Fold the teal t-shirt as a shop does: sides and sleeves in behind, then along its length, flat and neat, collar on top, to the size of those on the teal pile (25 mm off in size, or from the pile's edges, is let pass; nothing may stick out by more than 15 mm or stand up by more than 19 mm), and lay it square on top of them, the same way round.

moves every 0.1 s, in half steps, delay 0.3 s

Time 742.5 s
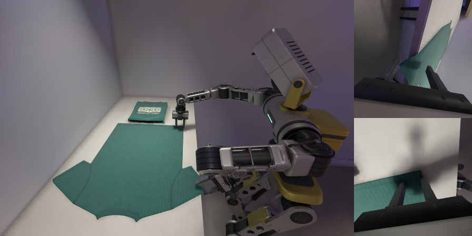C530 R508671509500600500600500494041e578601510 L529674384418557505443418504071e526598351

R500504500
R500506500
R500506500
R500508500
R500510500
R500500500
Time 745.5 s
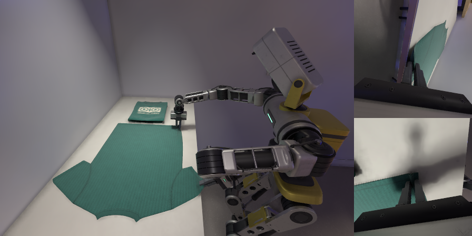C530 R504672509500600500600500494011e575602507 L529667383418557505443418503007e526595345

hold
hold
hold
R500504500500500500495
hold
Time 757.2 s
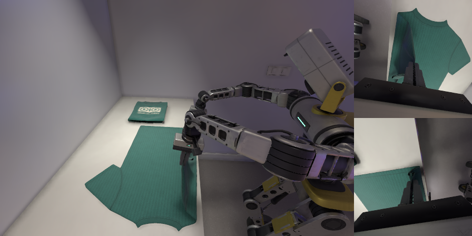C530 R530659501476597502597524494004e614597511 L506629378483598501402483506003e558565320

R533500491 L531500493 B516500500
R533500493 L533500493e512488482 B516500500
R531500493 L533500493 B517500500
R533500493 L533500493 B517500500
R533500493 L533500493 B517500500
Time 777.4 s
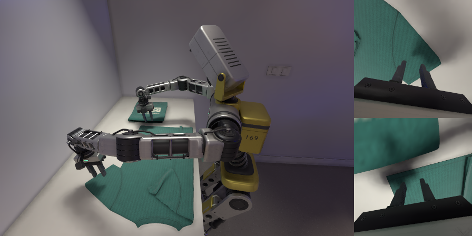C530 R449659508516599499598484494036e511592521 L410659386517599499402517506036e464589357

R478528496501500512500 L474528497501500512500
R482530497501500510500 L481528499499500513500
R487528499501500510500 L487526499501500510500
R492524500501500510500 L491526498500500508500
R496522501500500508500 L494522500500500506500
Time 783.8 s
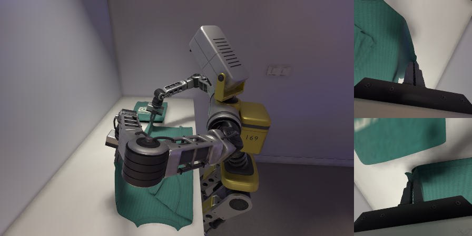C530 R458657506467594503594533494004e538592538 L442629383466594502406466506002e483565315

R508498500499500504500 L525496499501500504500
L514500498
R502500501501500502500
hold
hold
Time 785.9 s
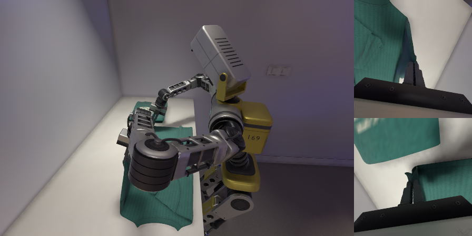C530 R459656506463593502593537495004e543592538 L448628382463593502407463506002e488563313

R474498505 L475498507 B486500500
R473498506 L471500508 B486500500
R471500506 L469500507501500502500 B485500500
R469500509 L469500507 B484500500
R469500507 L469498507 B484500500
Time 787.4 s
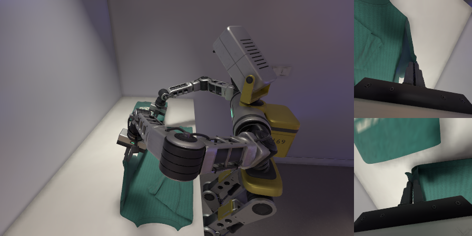C530 R460657506463593502593537494004e549593524 L448628383463593502407463506002e503564319

R483498505 L483498505 B491500500
R485500504 L487500504 B492500500
R488502503 L488502501 B494500500
R492500500 L492500500 B495500500
R494500502 L494500502
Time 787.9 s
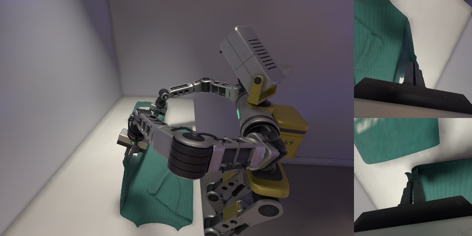C530 R460656506463593502593537494004e550594520 L449628383463593502407463506002e506565321

hold
R498500501
hold
hold
hold
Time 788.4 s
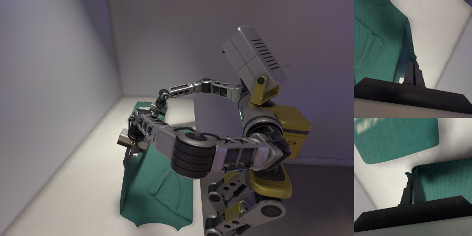C530 R460656506463593502593537494004e550594519 L448628383463593502407463506002e507565321

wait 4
R504498499501500502500 L508498500
R506496500499500504500 L518496499
R510496499500500506500 L529496498
R512498499500500506500 L535498498
R515498500502500506500 L539500497
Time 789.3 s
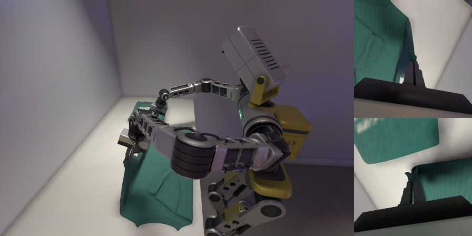C530 R460656506462592502592538494004e551594520 L450628383463593502407463506002e508565320

R515498500500500506500 L545502496
R516498500500500508500 L549504497
R520500498501500510500 L553508497
R523502500501500510500 L557514496e512494484
R523502500501500510500 L559520496
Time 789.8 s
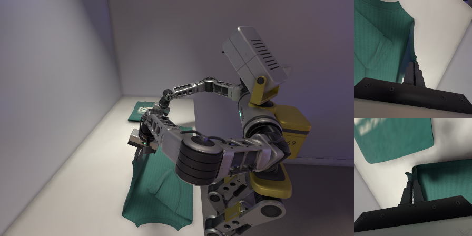C530 R464655506456590503590544495004e557594523 L461628382462593502408462506002e511564315

R522504498501500510500 L560524498
R524508497501500510500 L562530497500500500500
R524510497499500511500 L559536496501500502500
R524510497499500511500 L557542494
R525514499501500510500 L553546496499500504500
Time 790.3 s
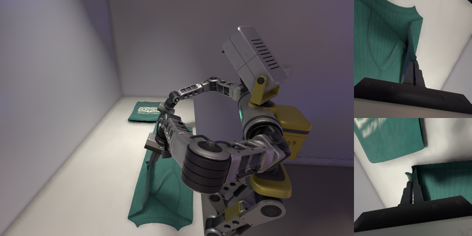C530 R470656505447585504585553495004e566594528 L477634381462593502408462506002e513565311

R523516500501500512500 L549548497500500506500e491512507
R520518498501500512500 L543550498501500510500
R518518499501500510500 L539552499501500512500
R516518500500500508500 L532554497500500515500
R515518500501500510500 L527554499500500516500e477562515
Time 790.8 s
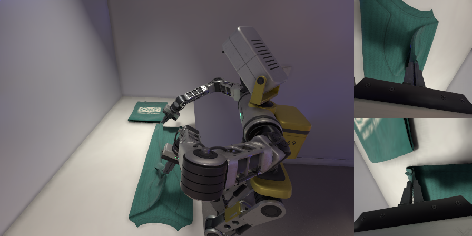C530 R477660505439579504579561495004e574597531 L491646380457590503410457506002e511569312

R513518501501500510500 L523550500501500518500e479572514
R512518499500500508500 L518546499502500520500e483574515
R510516497500500506500e506504500 L514542498502500522500e488572516
R508514500500500506500e509506502 L510538499502500522500e496574514
R504512501 L506532500502500520500e501570510
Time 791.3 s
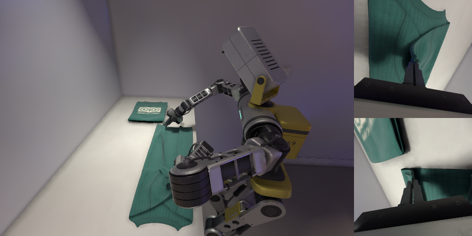C530 R481665505432574504573568496004e579599532 L498660379443582503418443505002e506585316

R504510501501500504500 L504524501500502516500e507560504
L504514501501502510500
hold
hold
hold
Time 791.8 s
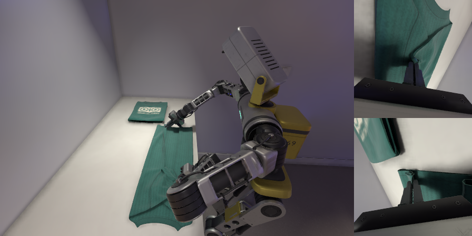C530 R482668505430571504571571496004e580601532 L500667379431572505428431505002e506601318

hold
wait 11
R496496499 L492488500497498490500
R494490500499500498500 L487474499496498478500
R490486501498500494500 L484460500498498471500
R488482501498500494500 L482454501500500471500
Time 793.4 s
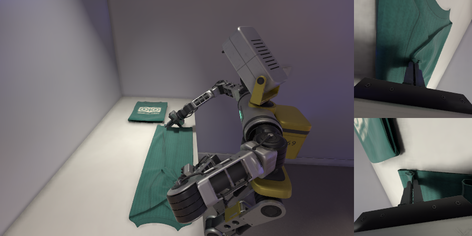C530 R481667504430571504571570496004e580601532 L499666380435576503425434505002e506599318

R484480502500500492500 L475446501498500471500
R482480503500500492500 L469442502499500473500
R479480500500500492500 L464440504498500480500
R475480501499500490500 L457440504500500485500
R473482501499500490500 L449442502499500490500
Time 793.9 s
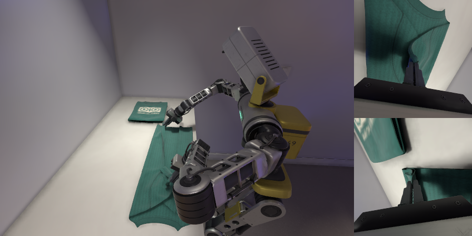C530 R478663505434575504575566495004e576598531 L494653380454589502411454505002e510584310

R474486503499500490500 L443448504500500492500e503468503
R473490501499500490500 L439454505
R471492502499500490500 L438462503
R474494503500502492500 L440470502
R478498502500502492500 L443476504
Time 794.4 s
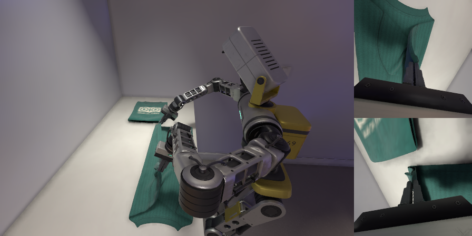C530 R471659505442581503581558495004e568596529 L480639381462593502408462506002e511576309

R480500502500500492500 L447482503
R482500501500500494500 L453488503
R485500500501500496500 L461494503
R492502500501500496500 L473496501
L494500500
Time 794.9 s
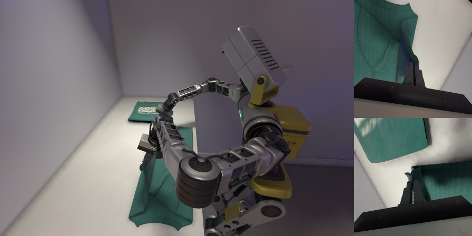C530 R465658506448586503585552494004e561595526 L464633382462593502408462506002e509575313

R504502499501500502500 L514504498
R510502499500500506500 L529510498e505496495
R513502501500500506500 L534512497
R513502501500500506500 L539516497
R514506498500500506500 L543522496
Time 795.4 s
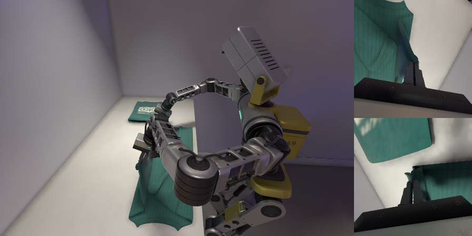C530 R465659506447585503585553494004e561595525 L465634382462592502408462506002e509574313

R516508500500500508500 L545528498
R518508499501500510500 L547532497
R518508499501500510500 L547538497501500502500
R516510498501500510500 L547542497499500504500
R515512500501500510500 L543546498500500506500
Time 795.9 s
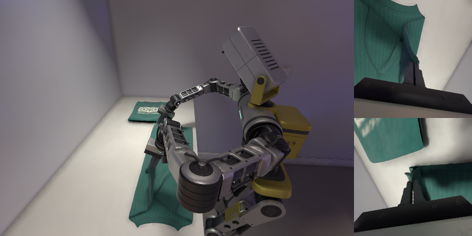C530 R469660506442581504581558495004e566597528 L476640381462592502408462506002e511577310

R515514500501500510500 L539548497501500510500
R515514500500500508500 L532552497502500514500e495524504
R512514499500500508500 L529552498501500518500
R510514499500500508500 L523550500500500521500
R510516499500500508500 L516546500501500525500
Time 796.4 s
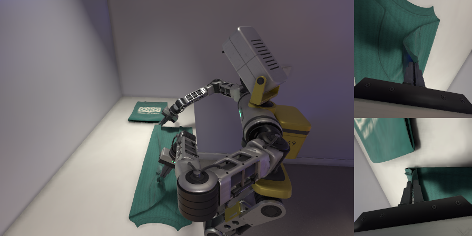C530 R473663505435576504576565495004e572599530 L487652380454589502411454505002e510583310

R506512498500500508500 L512542499501500527500
R506512498500500508500 L510538499503500526500
R504510499 L506530500503500524500
R502508501501500504500 L504524501502500522500
L502512499500500515500
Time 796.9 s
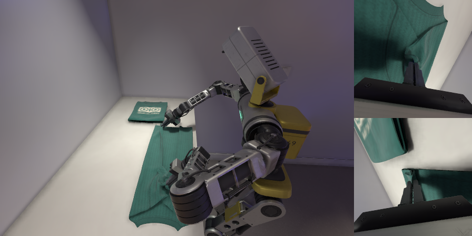C530 R476667505429570504570571495004e575602531 L492665380434575503425434504002e507594314

L500504500
hold
hold
R500498500499498498500 L498490499500502494500
R498496499 L498478499500502485500
R496492499499500496500 L500470500501502481500e507458479
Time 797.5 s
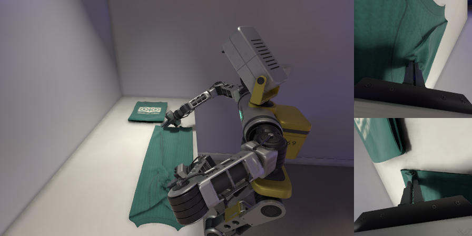C530 R476668505428569505569572495004e576603531 L492667380428569503431428504002e507600317

R496492499501500496500 L498466501498500480500e504454484
R496490501500500494500 L496462499498500478500
R496490499500500494500e492484500 L495458497499500475500
R494488500500500494500 L493456498499500475500
R492490502500500492500 L490454501498500478500
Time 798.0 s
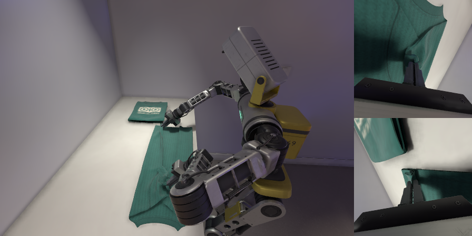C530 R475666505431572504572569496004e574601530 L491660380441580504420441505002e508590312

R490490503498500492500 L488450501499500482500
R490488501500500492500 L485448500500500485500
R490486501500500492500 L477446498499500490500
R489486499500500492500 L465446500500500492500
R487486499499500490500 L453444503498500494500
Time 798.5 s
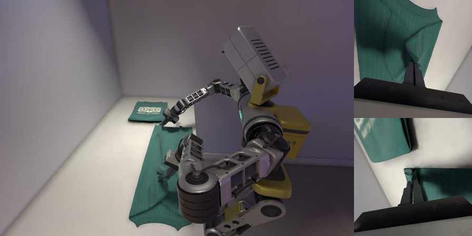C530 R473663505436577504577564496004e571598530 L489646380457590503410456506002e512580308

R486486502499500490500 L447446503499500496500
R486488502499500490500 L440454502499500496500e497476511
R485488500500500492500 L438466501e494480516
R484490500500500492500 L437478503499500496500
R484494500500500492500 L435486504
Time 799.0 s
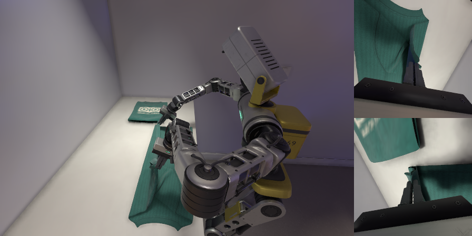C530 R469659505443582503582557495004e566595528 L476632380462592503408462506002e513573308

R482496501500500492500 L433490504501500498500
R482496501500500492500 L433492504501500498500
R481496499500500494500 L435496506
R484498500500500494500 L437498505499500498500
R484498500500500494500 L443498504
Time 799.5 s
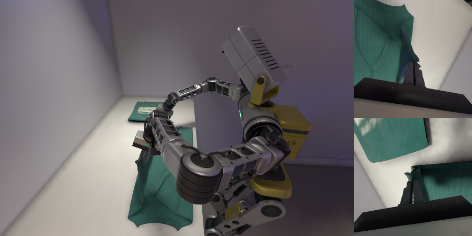C530 R465658505449586503586551495004e560594525 L460628381465593503407464506002e509572314

R484498500498500494500 L451502503499498498500
R485500500499500496500 L457506504499500498500e487498529
R488502501501500496500 L462510505499500498500
R488504501501500496500 L466512503499500498500
R487502499499500496500 L471516502
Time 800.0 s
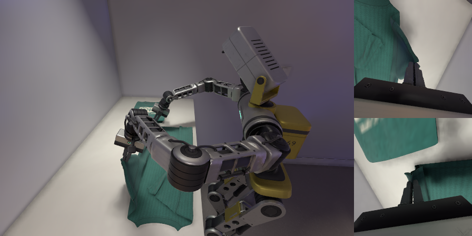C530 R460657505454589502589546495004e554594522 L444629382467595502406467506002e504573323

R490504501499502496500 L475514501499500498500
R494502502 L482510501
R500502500 L496506501
R504500501 L510500499
R508500500501500502500 L522496496501500502500
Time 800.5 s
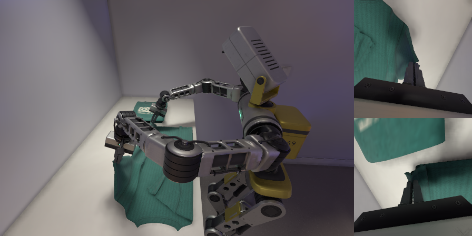C530 R458658506457590502590543494004e550595519 L437632383469595502405469506002e502575328

R510500499501500504500 L528498496501500502500
R512500499501498504500 L534500497501500502500
R513500501499500504500 L540500495501500502500
R515500500500500506500 L545498496501500504500
R516502500500500506500 L546500495
